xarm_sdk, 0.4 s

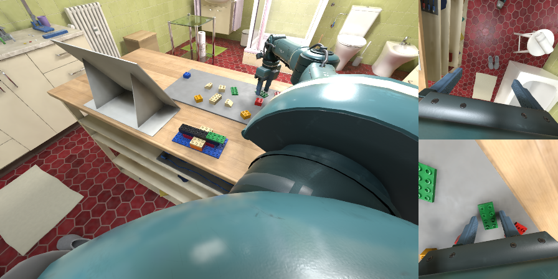R 348 -743 26, 0 0 -100, -23 -97 0, 48. L 611 238 317, 0 0 -100, -25 97 0, 110. Base. Head -48 49. Camera 81 -58 462, 44 -48 -76, -74 -67 0
right.set_servo_cartesian([348.3, -743.3, 26.5, 180.0, -0.2, -13.4])
right.set_gripper_position(370)
left.set_servo_cartesian([610.7, 238.4, 317.3, 180.0, 0.2, -165.2])
left.set_gripper_position(850)
base.move(0.0, 0.0, 0.0)
head.move(-48.0, 49.4)

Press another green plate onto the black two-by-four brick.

right.set_servo_cartesian([347.8, -743.4, 20.0, 179.9, -0.1, -13.4])
left.set_servo_cartesian([610.7, 238.5, 317.3, 180.0, 0.2, -165.2])
base.move(0.1, 0.0, 0.0)
